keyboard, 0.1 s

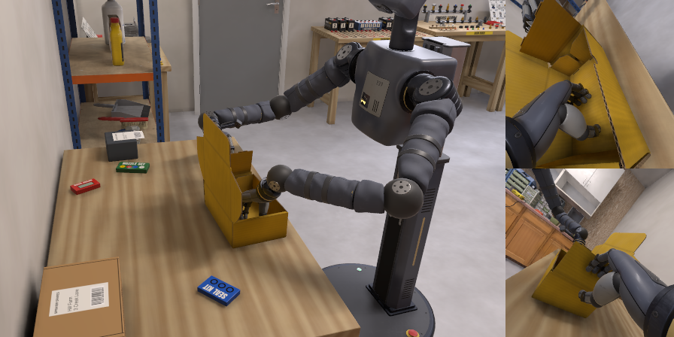R -56 660 1366, 22 71 -67, 22 -71 -67, 45, tips 15 18 125, 21 75 125, 4 80 124, -13 76 122, -28 78 109. L 24 761 1168, -13 99 -7, 55 1 -84, 58, tips 13 -13 124, 20 -89 125, 4 -85 125, -13 -86 122, -27 -88 109. Base. Camera 778, 2 45 90, 100 -4 0

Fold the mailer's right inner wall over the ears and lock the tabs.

R> d4 f2 s10 z11 thumb 0 -2 0 index 0 2 0 ring 0 1 0 little 0 2 0
